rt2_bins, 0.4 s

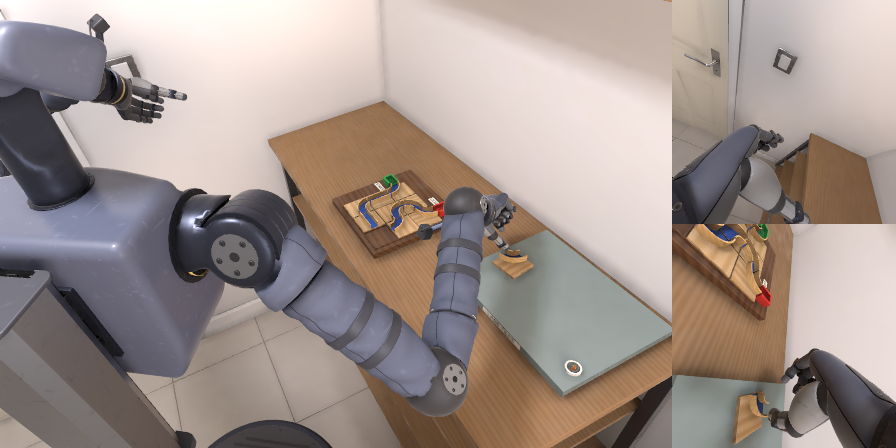R 428 -595 88, 4 -55 -83, 100 6 0, 24, tips 14 20 124, 15 74 126, 6 44 74, -10 40 66, -21 39 59. L 490 112 397, 61 -55 -56, -44 -83 33, 96, tips 15 12 123, 21 -106 124, 4 -106 125, -13 -107 122, -28 -104 102. Camera -324 -467 795, 72 23 -66, 19 -97 -13

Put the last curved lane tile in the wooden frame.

0 120 111 119 128 129 110 189 128 128 128 128 128 128 128 128 128 128 128 128 128 128 128 128 128 128 128 128 128 0 128 128 128 128 128 128 128 128 128 128 128 128 128 128 128
